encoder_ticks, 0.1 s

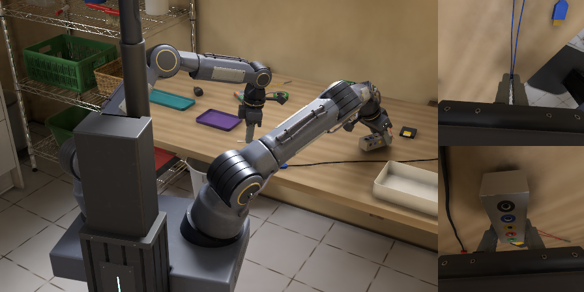R joints 39 53 26 53 -66 48 -131, 641 -587 815, 35 -40 -85, 75 66 0, 40. L joints -38 68 12 55 -28 80 -19, 477 -162 849, -2 10 -99, -96 -28 0, 5. Torso joints 420. Base. Camera -1024 -431 1706, 84 21 -50, 23 -97 -1
2488,2654,2338,2650,1300,2595,555,40,1616,2819,2184,2672,1724,2954,1837,5,420,0,0,2048

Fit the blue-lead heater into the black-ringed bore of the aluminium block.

2426,2632,2280,2693,1277,2646,740,0,1624,2755,2195,2704,1739,2961,1835,0,420,0,0,2048
